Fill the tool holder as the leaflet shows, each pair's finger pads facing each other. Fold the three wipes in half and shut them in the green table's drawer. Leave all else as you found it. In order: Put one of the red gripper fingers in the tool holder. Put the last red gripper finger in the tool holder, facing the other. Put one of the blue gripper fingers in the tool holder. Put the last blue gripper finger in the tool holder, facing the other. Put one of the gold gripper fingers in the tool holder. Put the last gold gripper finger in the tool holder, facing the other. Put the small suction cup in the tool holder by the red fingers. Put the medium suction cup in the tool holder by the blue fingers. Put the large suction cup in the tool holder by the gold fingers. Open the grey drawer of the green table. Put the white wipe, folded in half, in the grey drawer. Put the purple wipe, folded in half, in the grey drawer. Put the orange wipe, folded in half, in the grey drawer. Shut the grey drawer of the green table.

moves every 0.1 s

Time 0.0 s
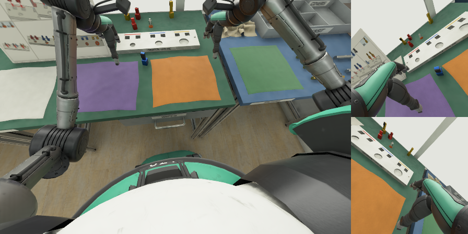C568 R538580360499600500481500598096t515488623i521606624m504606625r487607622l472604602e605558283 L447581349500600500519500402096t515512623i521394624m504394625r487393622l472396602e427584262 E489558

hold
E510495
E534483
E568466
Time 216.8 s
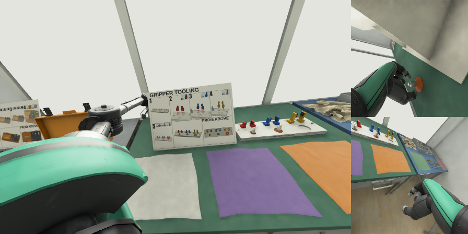C532 R609573233501600500575499566015t515526624i515569625m506543574r490541566l479539560e587538132 L480608421528586543408511537023t515479624i515427626m506457574r490460566l478461559e434550333 E549526

hold
hold
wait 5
Lt500495500i500506500
hold
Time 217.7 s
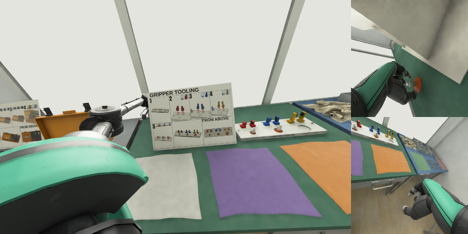C532 R609573233501600500575499566015t515526624i515569625m506543574r490541566l479539560e587538132 L480609421527586543408511537021t515478624i515428626m506457574r490460566l478461559e435551333 E549526

Li500506500
Lt500496500i500506499
Li500506500
Lt500497500i500505500
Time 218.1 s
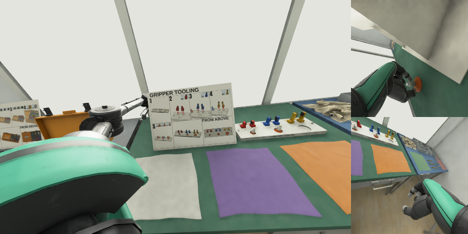C532 R609573233501600500575499566015t515526624i515569625m506543574r490541566l479539560e587538132 L480609421527586543408511537012t515473624i515436625m506457574r490460566l478461559e435551333 E549526

Lt500497500i500504500
Lt500496500i501506500
hold
Lt500496500i501506500
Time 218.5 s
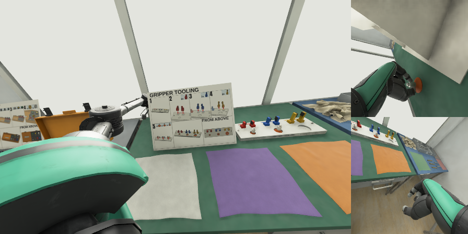C532 R609573233501600500575499566015t515526624i515569625m506543574r490541566l479539560e587538132 L480609421527586543408511537006t515470624i516441626m506457574r490460566l478461559e435551333 E549526

Lt500499500i500503499
Lt500493498i501508497m500500499r500500499l501500499
Lt501487496i502514494m500500497r500500497l501500497
Lt502483494i503517493
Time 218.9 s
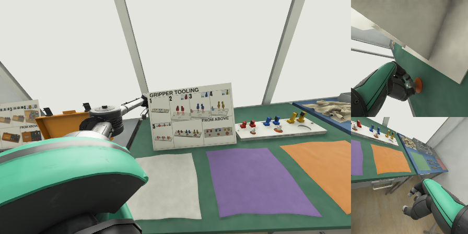C532 R609573233501600500575499566015t515526624i515569625m506543574r490541566l479539560e587538132 L480609421527586543408511537004t515469624i516443625m506457573r490460565l479461558e434551333 E549526

Lm500500497r500500497
Lt501483495m500500497r500500497l500500498
Lt501484495m500500497l501500498
Lm500500497r500500497l501499498
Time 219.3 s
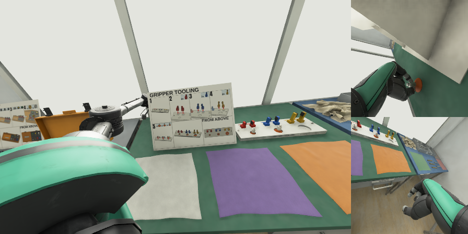C532 R609573233501600500575499566015t515526624i515569625m506543574r490541566l479539560e587538132 L480609421527586543408511537002t515467624i517443625m506456570r490460561l479461555e435551333 E549526

Li502516494m500500497r500499497l500499498
hold
Lm500500497r500499497l500500498
L499496500
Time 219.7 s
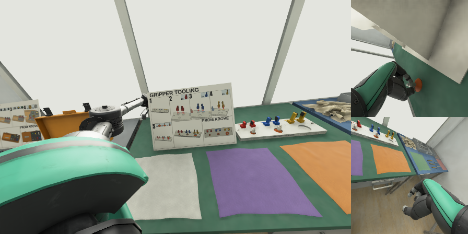C532 R609573233501600500575499566015t515526624i515569625m506543574r490541566l479539560e587538132 L480609421527586543408511537002t515467624i516444625m506456566r490459558l479460553e435551333 E549526

L498489500499500498500t502485495m500500497r500499498l500499498
L496482500498499497500
L493476500498497496500
L486476500497496497500m500499499r500499499
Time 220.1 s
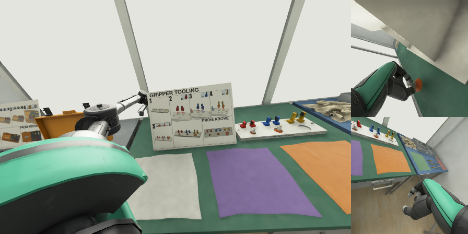C532 R609573233501600500575499566015t515526624i515569625m506543574r490541566l479539560e587538132 L478601421530586542407516534001t516467624i516445625m506456564r490458557l478459551e432549332 E549526

L477482500496493500500
L472488500495491503500
L470490500495491504500
L472490498494491503500
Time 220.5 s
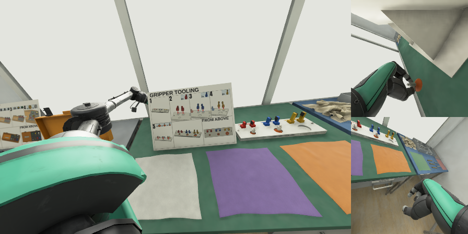C532 R609573233501600500575499566015t515526624i515569625m506543574r490541566l479539560e587538132 L467596421523589539404515523002t516467624i516445625m506455563r490458556l478459551e426545330 E549526

L476490494493490503500
L480491491493489504500
L482491489493488505500
L482491489493488505500
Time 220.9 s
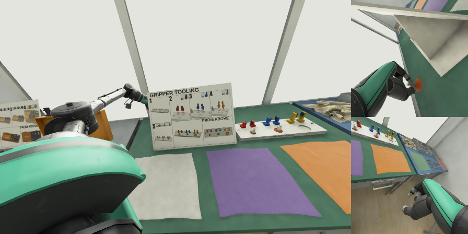C532 R609573233501600500575499566015t515526624i515569625m506543574r490541566l479539560e587538132 L456592417510594531400509503002t516467624i516445625m506455563r490458556l478459551e418542325 E549526

L482491489492488504500
L482491489492488504500
L482492489492488504500
L484493491493489503500
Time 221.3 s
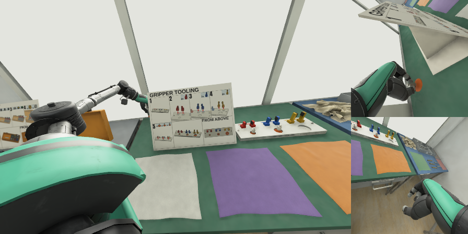C532 R609573233501600500575499566015t515526624i515569625m506543574r490541566l479539560e587538132 L448589412500598521401503484002t516467624i516445625m506455563r490458556l478459551e412539320 E549526

L487494493495491503500
L492496495497495502500
L497498498498498501500
hold
